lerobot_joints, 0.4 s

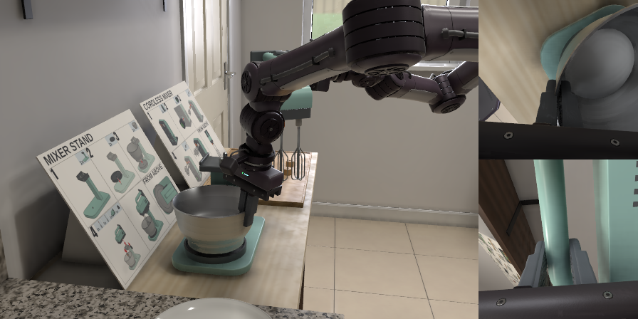R joints 40 33 -59 117 14 -27 -46, 575 61 403, 79 60 12, 9 8 -99, 23. L joints 96 50 -115 91 -61 -1 26, 551 279 117, 17 -4 -98, 95 -25 18, 3. Torso joints 840. Base. Camera 168 1086 530, 42 -85 -31, -90 -44 0
{"right_j1.pos": 39.8, "right_j2.pos": 32.9, "right_j3.pos": -59.1, "right_j4.pos": 116.7, "right_j5.pos": 13.7, "right_j6.pos": -27.1, "right_j7.pos": -46.3, "right_grip.pos": 21, "left_j1.pos": 96.5, "left_j2.pos": 49.9, "left_j3.pos": -114.9, "left_j4.pos": 90.8, "left_j5.pos": -60.9, "left_j6.pos": -1.3, "left_j7.pos": 25.9, "left_grip.pos": 2, "t1.pos": 839.5, "forward.pos": 0.0, "left.pos": 0.0, "turn_left.pos": 0.0}

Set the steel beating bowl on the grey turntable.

{"right_j1.pos": 39.8, "right_j2.pos": 32.9, "right_j3.pos": -59.2, "right_j4.pos": 116.8, "right_j5.pos": 13.9, "right_j6.pos": -27.1, "right_j7.pos": -46.6, "right_grip.pos": 0, "left_j1.pos": 94.2, "left_j2.pos": 49.0, "left_j3.pos": -115.0, "left_j4.pos": 89.4, "left_j5.pos": -58.4, "left_j6.pos": -2.0, "left_j7.pos": 25.6, "left_grip.pos": 0, "t1.pos": 839.9, "forward.pos": 0.1, "left.pos": 0.0, "turn_left.pos": 0.0}
